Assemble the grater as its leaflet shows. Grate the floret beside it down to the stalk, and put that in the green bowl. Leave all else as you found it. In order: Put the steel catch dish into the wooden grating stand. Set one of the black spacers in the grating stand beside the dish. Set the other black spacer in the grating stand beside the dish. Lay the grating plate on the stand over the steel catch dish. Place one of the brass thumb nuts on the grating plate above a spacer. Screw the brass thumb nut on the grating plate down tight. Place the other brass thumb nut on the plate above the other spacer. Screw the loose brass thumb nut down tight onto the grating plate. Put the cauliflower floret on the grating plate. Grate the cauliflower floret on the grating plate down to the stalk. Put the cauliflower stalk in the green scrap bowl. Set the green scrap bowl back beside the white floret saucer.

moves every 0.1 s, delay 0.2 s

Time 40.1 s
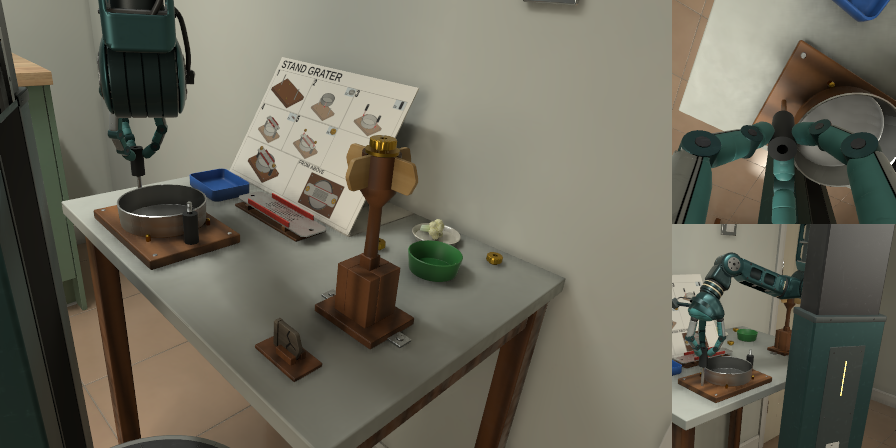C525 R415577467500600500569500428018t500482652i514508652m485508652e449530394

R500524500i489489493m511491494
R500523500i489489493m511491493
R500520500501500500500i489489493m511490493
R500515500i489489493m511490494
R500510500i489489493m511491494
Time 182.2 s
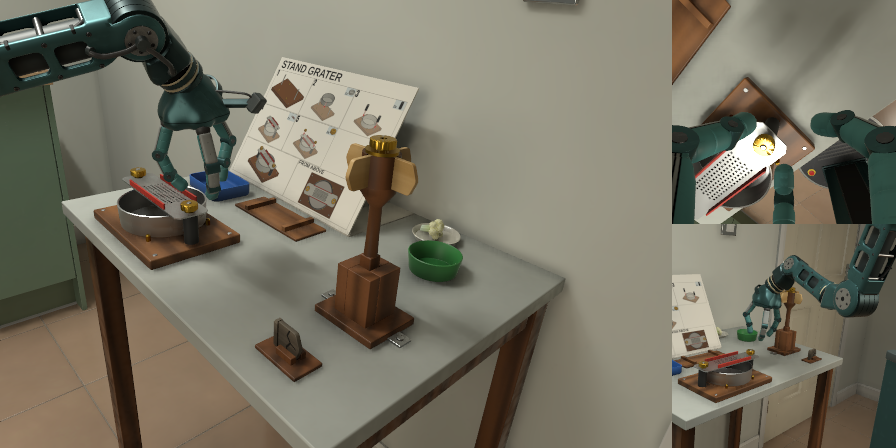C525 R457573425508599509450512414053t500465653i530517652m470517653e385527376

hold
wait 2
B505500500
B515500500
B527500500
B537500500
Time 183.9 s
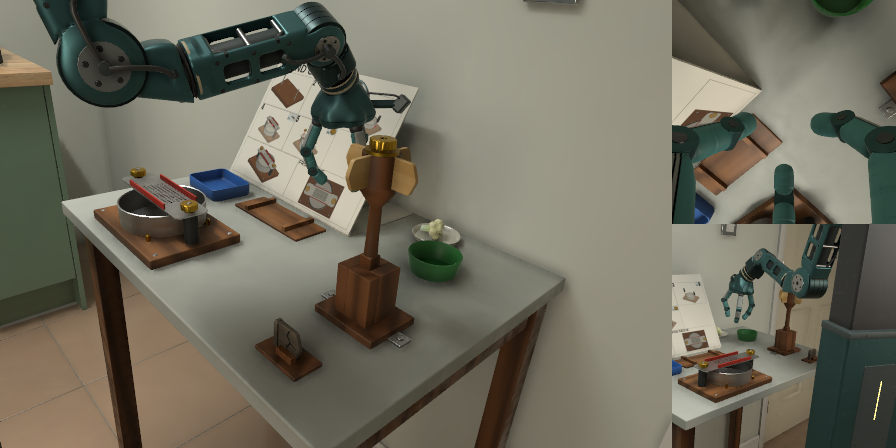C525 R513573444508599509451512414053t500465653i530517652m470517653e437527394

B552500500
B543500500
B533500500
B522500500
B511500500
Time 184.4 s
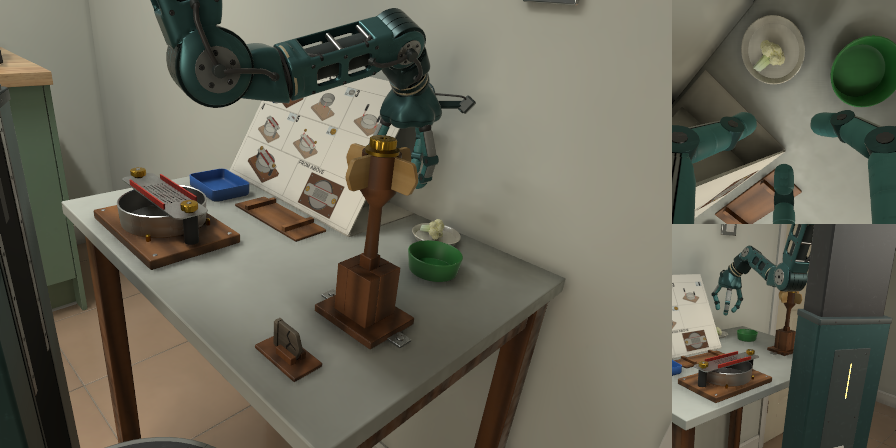C525 R539573454508599509451511414053t500465653i530517652m470517653e465526404

hold
hold
hold
hold
hold
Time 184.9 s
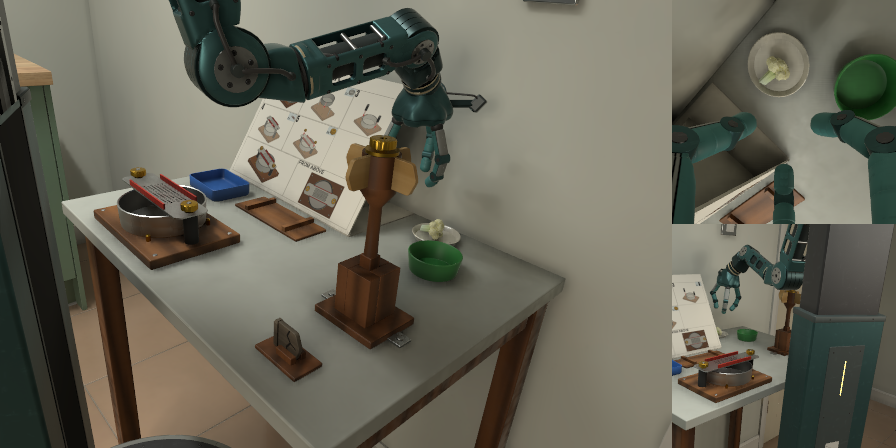C525 R542572455508599509451512414053t500465653i530517652m470517653e470526406

hold
hold
hold
R503504501
R509510502500501500500
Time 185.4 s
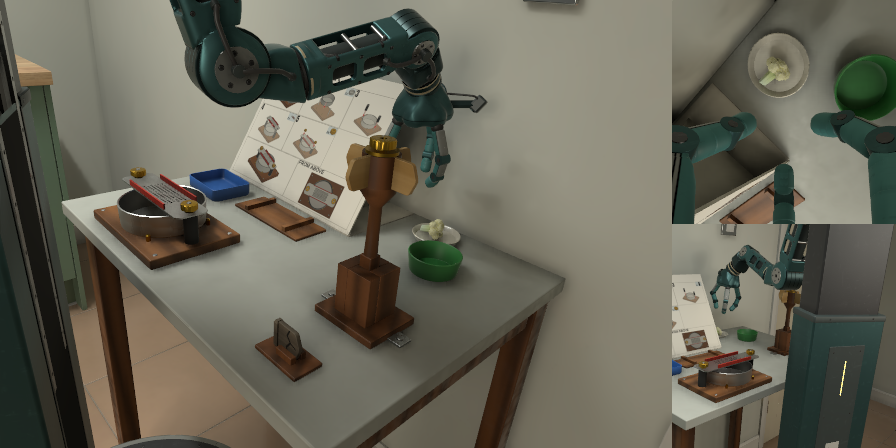C525 R542573455508599509451512414053t500465653i530517652m470517653e470527406

R517517504
R522523505500502500500
R525526505
R523525505500502499500
R518519504
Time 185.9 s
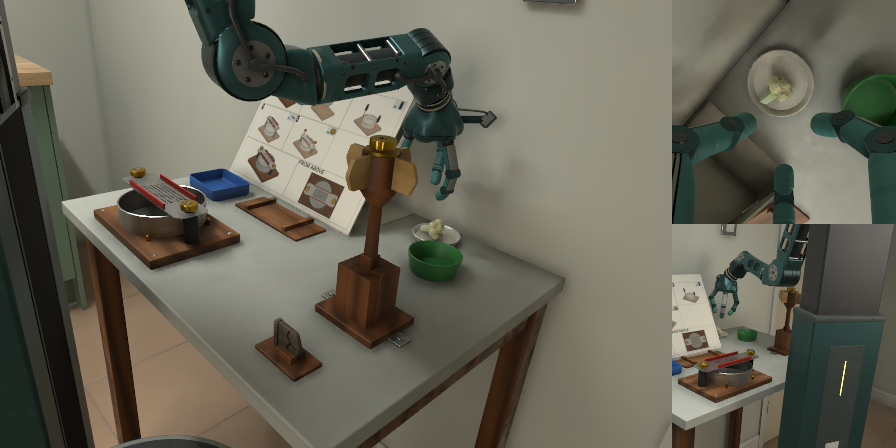C525 R551582457508599508449511415053t500465653i530517652m470517653e478524409

R512513503
R506507501501501500500
hold
R500500500
R500499500
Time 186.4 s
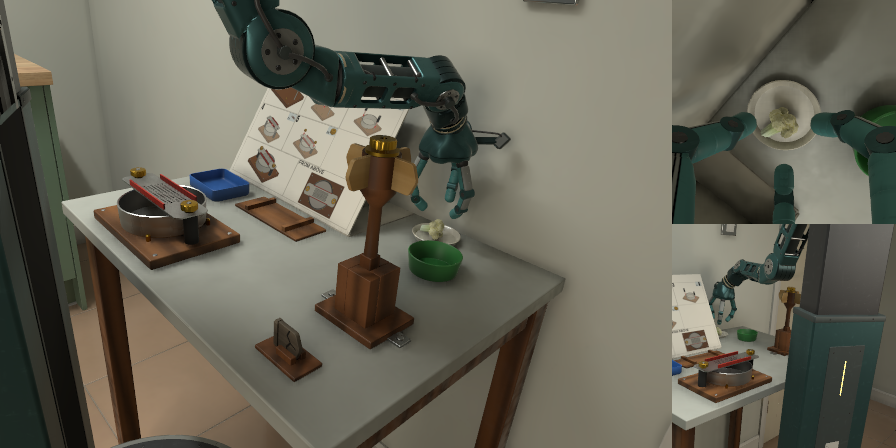C525 R556588458508599509447512416053t500465653i530517652m470517653e483521411

R499499500
R496496499
R491491497500499500500
R484483494
R478477492500499500500
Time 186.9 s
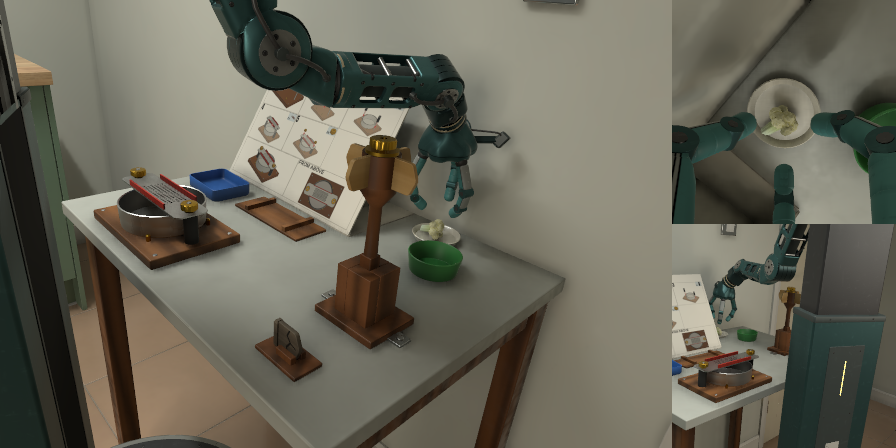C525 R556587458509599509447512416053t500465653i530517652m470517653e483522411

R475475492500499500500
R476476492
R481480494499499500500
R488487495
R494494498500499501500
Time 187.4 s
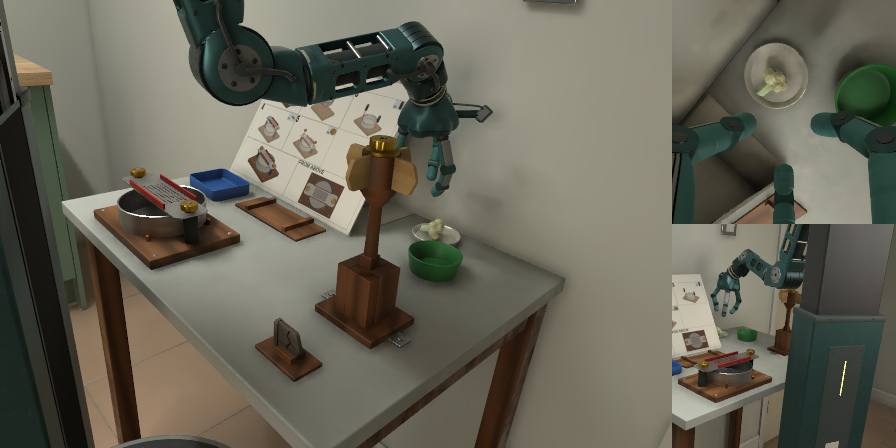C525 R544575454509599509449513415053t500465653i530517652m470517653e472526406

hold
R500500500
hold
hold
R500504500e500505500
R500512500e500512500
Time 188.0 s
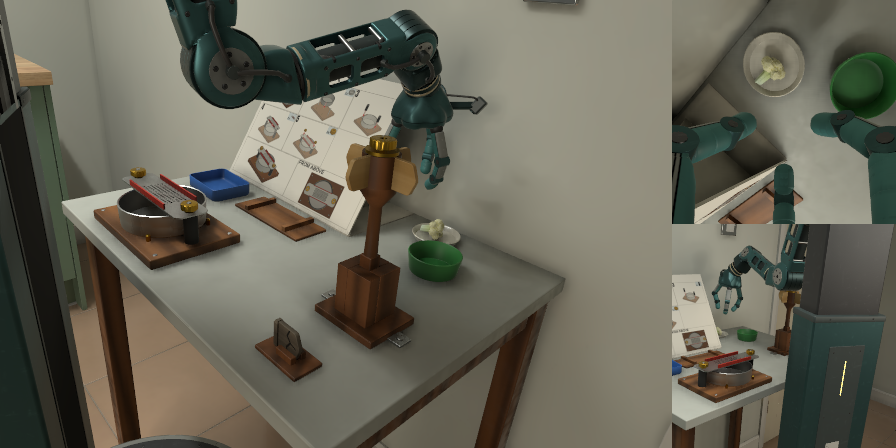C525 R542573453508599509450512414053t500465653i530517652m470517653e469527405

R500521500e500519500
R501527500e499522500
R501527500e499523500
R500524500e500523500
R500522500e500523500
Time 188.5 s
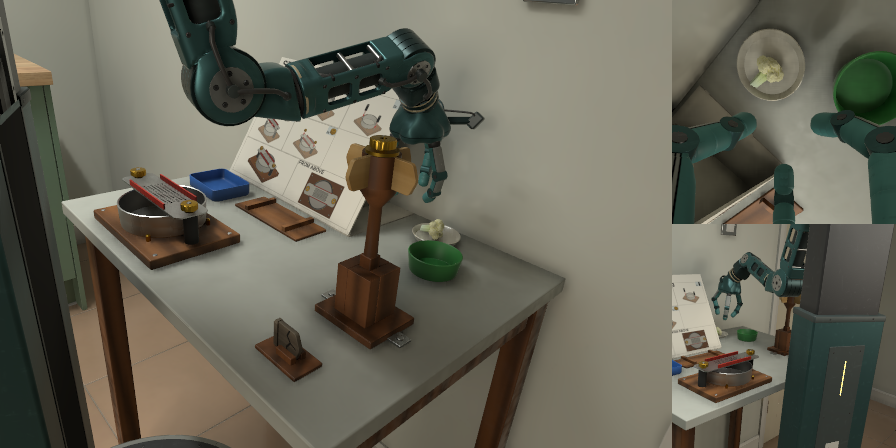C525 R542581453508599509450512414053t500465653i530517652m470517653e469533405

R500521500e500523500
R500518500e500523500
R500511500e500517500
hold
hold
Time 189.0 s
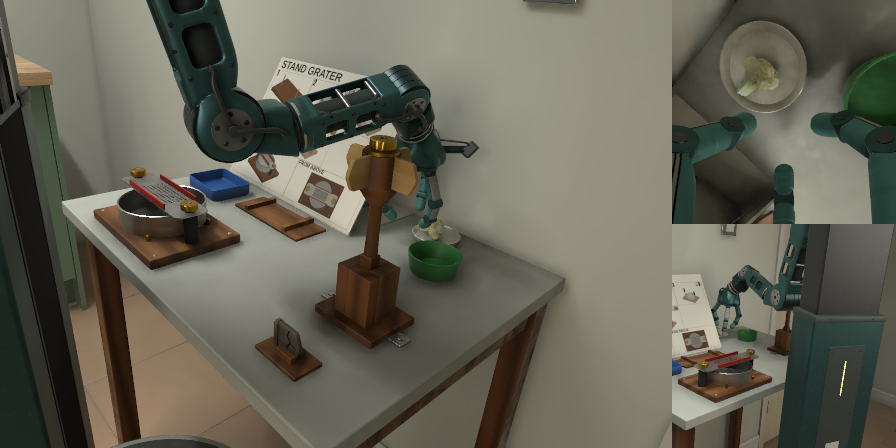C525 R542593453508599509450512414053t500465653i530517652m470517653e469547405

hold
hold
R500499500
R501495498499500499500
R502490496497499498500
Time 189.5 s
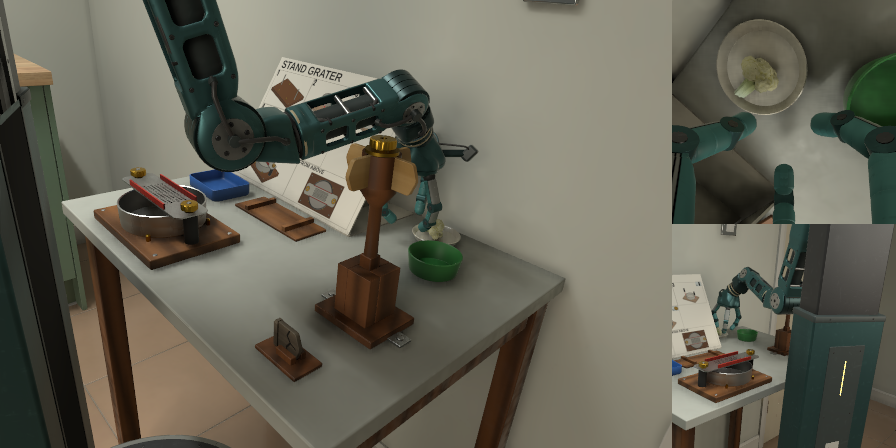C525 R542593453508599509450512414053t500465653i530517652m470517653e469547405

R505485488493495496500
R509481480488491493500
R515478467480487490500
R520477457473484488500
R524479449467481487500
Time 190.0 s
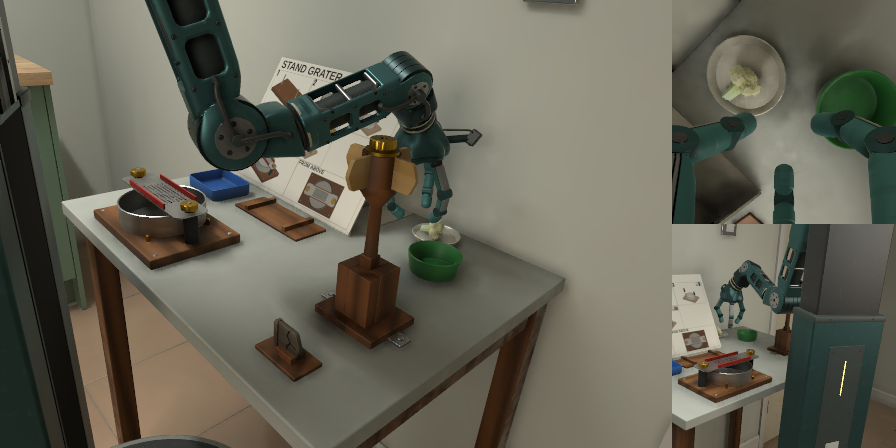C525 R546585445518598494461502408053t500465653i530517652m470517653e471547405

R525482444462479488500
R525482445460477491500
R524480448459476494500
R523478454460476498500
R520475459461476501500
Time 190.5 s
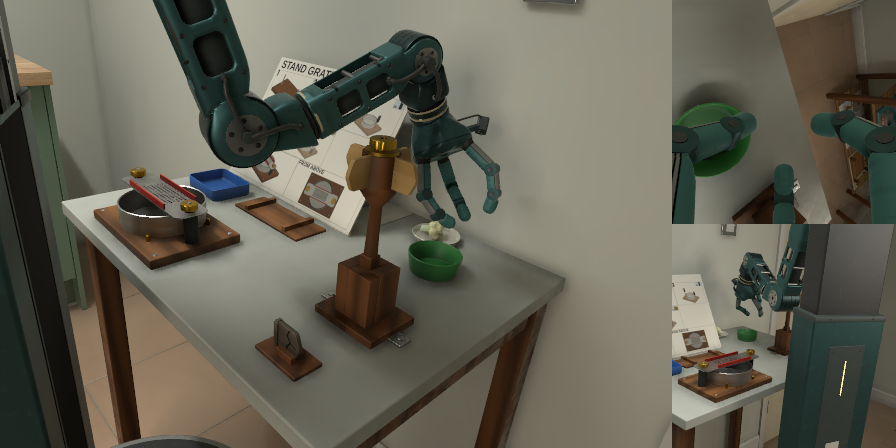C525 R558575419544577453488453412053t500465653i530517652m470517653e474546406

R518473466462475506500
R515473471463476509500
R513474477464477513500
R511477481466478516500
R509481486468478519500
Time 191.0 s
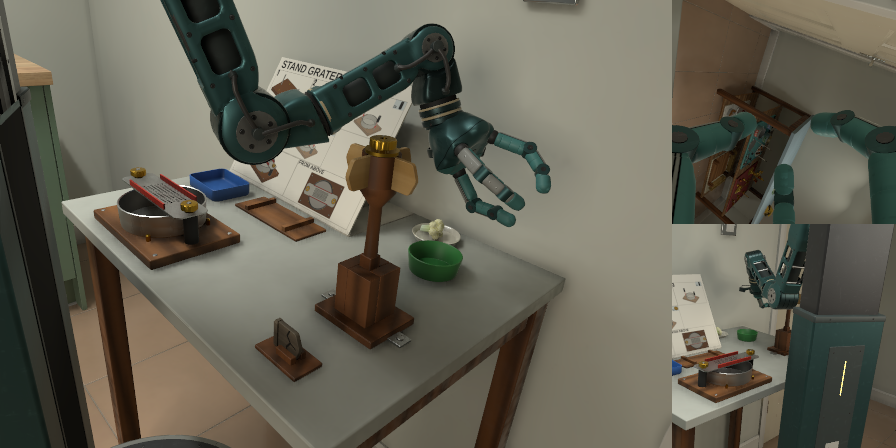C525 R568561400565542437522410462053t500465653i530517652m470517653e477544407

R507485490470478521500
R507487494471478523500
R507489498473478524500
R507493503475478526500
R506497506477477527500
